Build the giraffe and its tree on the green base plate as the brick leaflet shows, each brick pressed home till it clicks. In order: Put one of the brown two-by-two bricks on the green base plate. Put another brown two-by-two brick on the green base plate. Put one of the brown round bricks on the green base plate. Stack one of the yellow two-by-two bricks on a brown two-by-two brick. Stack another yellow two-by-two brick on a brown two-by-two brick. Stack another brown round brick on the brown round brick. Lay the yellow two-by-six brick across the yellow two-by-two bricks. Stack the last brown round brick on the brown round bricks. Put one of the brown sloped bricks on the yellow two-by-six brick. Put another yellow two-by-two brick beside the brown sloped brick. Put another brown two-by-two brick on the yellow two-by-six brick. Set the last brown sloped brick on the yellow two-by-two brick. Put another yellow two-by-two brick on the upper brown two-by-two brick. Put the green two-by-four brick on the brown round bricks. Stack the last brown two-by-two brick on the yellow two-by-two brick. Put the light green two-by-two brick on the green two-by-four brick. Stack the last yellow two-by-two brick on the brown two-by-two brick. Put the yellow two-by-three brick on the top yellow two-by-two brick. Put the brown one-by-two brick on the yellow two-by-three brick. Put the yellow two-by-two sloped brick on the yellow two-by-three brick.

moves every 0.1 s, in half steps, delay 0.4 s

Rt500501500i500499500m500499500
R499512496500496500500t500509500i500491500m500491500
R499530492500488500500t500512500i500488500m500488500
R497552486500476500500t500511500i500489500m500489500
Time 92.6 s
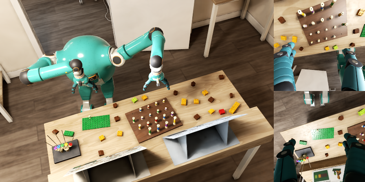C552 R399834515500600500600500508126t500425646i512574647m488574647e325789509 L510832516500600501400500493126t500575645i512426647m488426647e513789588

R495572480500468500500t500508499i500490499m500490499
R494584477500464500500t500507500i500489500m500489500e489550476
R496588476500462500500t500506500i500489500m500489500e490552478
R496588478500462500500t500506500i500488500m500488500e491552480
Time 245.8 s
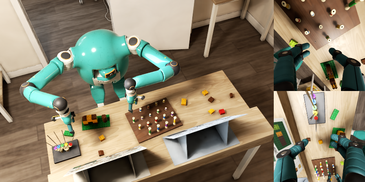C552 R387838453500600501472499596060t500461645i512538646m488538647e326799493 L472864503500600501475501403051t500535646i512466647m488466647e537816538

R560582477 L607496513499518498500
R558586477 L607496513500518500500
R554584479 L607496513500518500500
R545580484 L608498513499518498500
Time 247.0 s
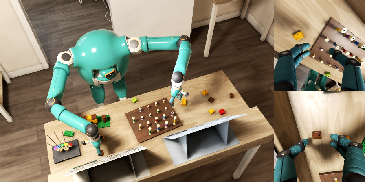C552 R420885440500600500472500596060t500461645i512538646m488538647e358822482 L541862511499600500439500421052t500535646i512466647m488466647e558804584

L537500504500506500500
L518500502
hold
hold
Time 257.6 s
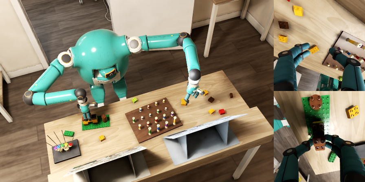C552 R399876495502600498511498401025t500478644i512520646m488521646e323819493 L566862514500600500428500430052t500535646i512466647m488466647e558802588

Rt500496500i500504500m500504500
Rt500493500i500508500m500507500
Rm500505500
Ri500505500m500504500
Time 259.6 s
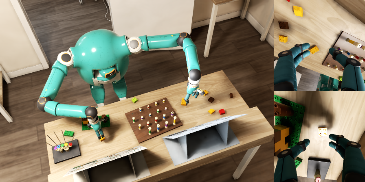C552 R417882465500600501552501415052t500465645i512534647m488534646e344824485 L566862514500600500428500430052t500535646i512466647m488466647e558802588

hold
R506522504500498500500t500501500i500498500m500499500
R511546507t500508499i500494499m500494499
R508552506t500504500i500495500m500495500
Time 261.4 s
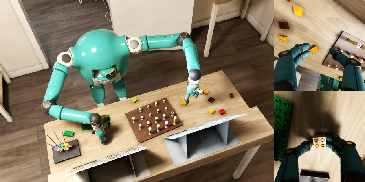C552 R420896465500600500554500416026t500479644i512521645m488522645e347832485 L566862514500600500428500430052t500535646i512466647m488466647e558802588

R493444517500508500500
R488434532500518500500e478464499
R483430547500526500500e473460501
R477430561500530500500
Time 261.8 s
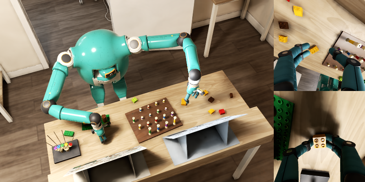C552 R420894465500600500554500416025t500479644i512521646m488522646e347832485 L566862514500600500428500430052t500535646i512466647m488466647e558802588

R472440571500532500500
R471448574498532501500
R472462571500528500500
R475474566500524500500
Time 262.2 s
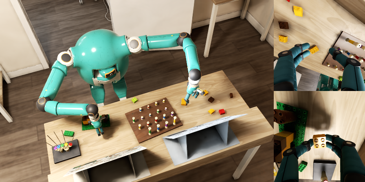C552 R417880473500600499541499409025t500479644i512521646m488522646e343825485 L566862514500600500428500430052t500535646i512466647m488466647e558802588

R480492556501518502500
R483506542501512502500
R490516527
R496518512502502499500
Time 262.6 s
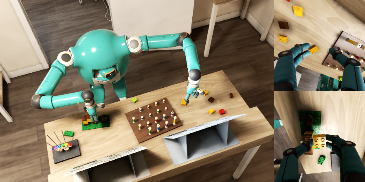C552 R411870489501600498521498402025t500479644i512521646m488522646e336819487 L566862514499600500428500430052t500535646i512466647m488466647e558802588

R499512503
hold
R500500500
hold
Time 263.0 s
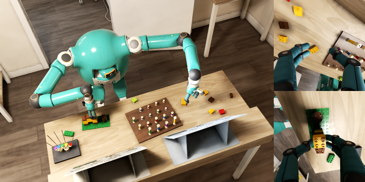C552 R408871497500600498513498401025t500479644i512521646m488522646e334819488 L566862514500600500428500430052t500535646i512466647m488466647e558802588

R500502500
R495506498498502501500
R490508497
R491506499
R496504499
R500506500
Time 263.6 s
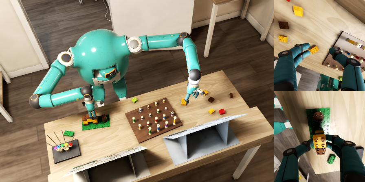C552 R407873497500600499513499401025t500479644i512521646m488522646e333820488 L566862514500600500428500430052t500535646i512466647m488466647e558802588

R500508500
R500510500
R500512500
R500518500
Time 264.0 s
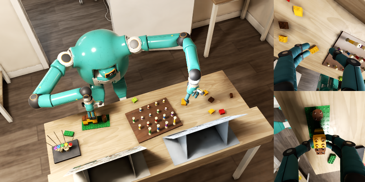C552 R406874497500600498512498401025t500479644i512521646m488522646e332821489 L566862514500600500428500430052t500535646i512466647m488466647e558802588

R500522500
R500518500500500500500
hold
hold
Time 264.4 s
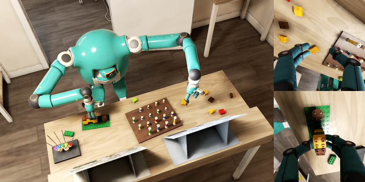C552 R406875497500600498512498401025t500479644i512521646m488522646e331821489 L566862514500600500428500430052t500535646i512466647m488466647e558802588

R500508500t500514495i500488497m500488497
R500500500t500500501i500499500m500499500
R500500500t500499500i500501500m500501500
Rt500498500i500502500m500503500
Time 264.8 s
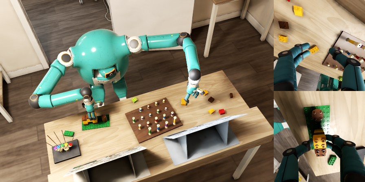C552 R406876497500600497512497401025t500480643i512521645m488522646e331822489 L566862514500600500428500430052t500535646i512466647m488466647e558802588

Rt500497500i500503500m500503500
Rt500494500i500506500m500505500
Rt500493501i500506500m500505500
hold
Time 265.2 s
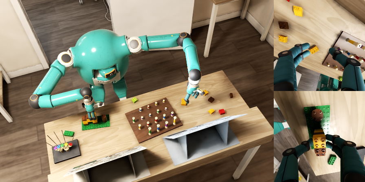C552 R406876497500600498512498401029t500477644i512523646m488524646e331822489 L566862514500600500428500430052t500535646i512466647m488466647e558802588

R498496501
R497480499
R492464496500498500500t500495500i500505500m500505500
R482458491500486500500t500487500i500513500m500513500
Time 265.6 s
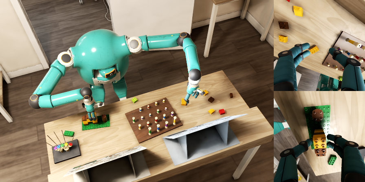C552 R406876497500600498512498401041t500471645i512528646m488529646e331822489 L566862514500600500428500430052t500535646i512466647m488466647e558802588

R471462485502472499500t500480500i500519500m500519500
R463472479502464499500e454470520 L500500500
R456486477502462499500t500490500i500510500m500510500
R453496476501462502500
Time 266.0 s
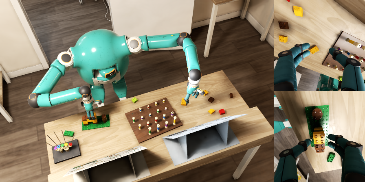C552 R405872496500600498512498401045t500469645i512531646m488531646e331820489 L566862514500600500428500430052t500535646i512466647m488466647e558802588

R453504474501462502500
R453510476501462502500
R455514476500464500500
R455516476500464500500
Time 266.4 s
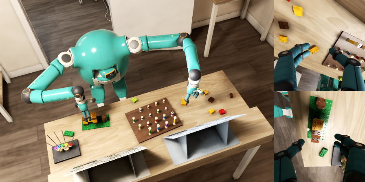C552 R398866493501600499536498407081t500450645i512548646m488548646e322814493 L566862514499600500428500430052t500535646i512466647m488466647e558803588

R456518477500462500500
R457520479501462502500
R458522479501462502500
R458526477501462502500
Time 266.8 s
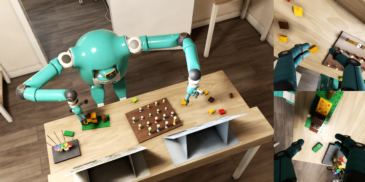C552 R387868487501600499563499422084t500449645i512550646m488550646e313812500 L566862514500600500428499430052t500535646i512466647m488466647e558802588

R458526479500462500500
R460526478500462500500
R461528480501462502500
R464532481501462502500
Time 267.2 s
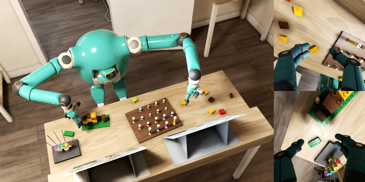C552 R377872482501600500582499443084t500449645i512550646m488550646e307811506 L566862514500600500428500430052t500535646i512466647m488466647e558802588

R466532482500466500500
R473530484500476500500
R481528490500486500500
R490516495
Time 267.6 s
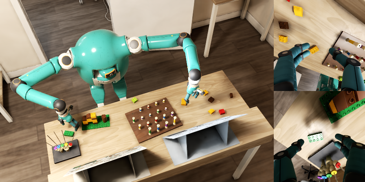C552 R369879478500600500595500468084t500449645i512550646m488550646e302810510 L566862514500600500428500430052t500535646i512466647m488466647e558802588

hold
R500500500
hold
R501504502t500503500i500499500m500499500
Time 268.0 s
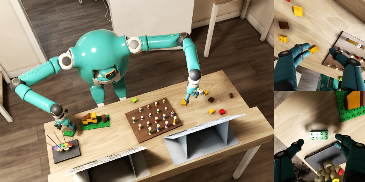C552 R364884475500600500599500483084t500449645i512550646m488550646e301811513 L566862514500600500428500430052t500535646i512466647m488466647e558803588

R502522499500504500500t500506500i500496500m500497500
R502540499500508500500t500505500m500496500
R502546499t500505500i500496500m500496500e507518491
R499540498t500513499i500490500m500489500e504510494
R499528498498500501500t500501500i500495500m500495500
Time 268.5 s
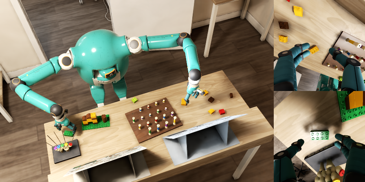C552 R363885475500600500599500483084t500449645i512550646m488550646e300811513 L566862514500600500428500430052t500535646i512466647m488466647e558803588

R500518500t500501500
Rt500497500
Rt500499500
Rt500504500i500496500m500496500
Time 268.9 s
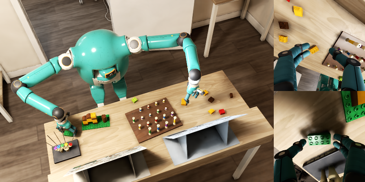C552 R364893475500600500598500480074t500455645i512546646m488546646e301814511 L566862514500600500428500431052t500535646i512466647m488466647e558802588

Rt500505500i500495500m500495500
Ri500495500m500495500
Rt500500501i500499500m500499500
Rt500513498i500491499m500491499
Rt500526494i500481497m500481497
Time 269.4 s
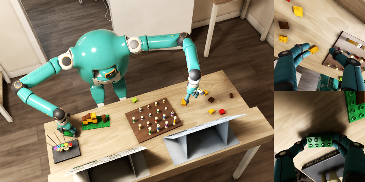C552 R364896474500600500598500480066t500458645i512541646m488541646e302815511 L566862514500600500428500430052t500535646i512466647m488466647e558802588

Rt500536488i500473494m500473494
Rt500533489
Rm500473494
Rt500531491i500474494m500474494
Rt500529492i500475495m500475495
R501498502t500528492i500476495m500476495
